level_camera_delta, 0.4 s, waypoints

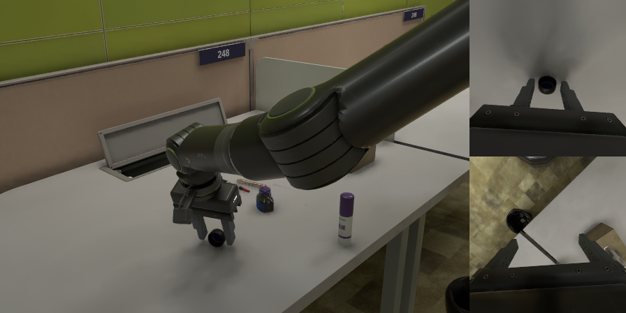R 494 264 1094, 0 100 0, -99 0 -13, 110. L -47 473 801, 14 94 31, -92 0 39, 46. Camera 1316, -1 37 93, 100 3 0

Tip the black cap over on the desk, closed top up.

R500500500500500500500 L500500506445499523500
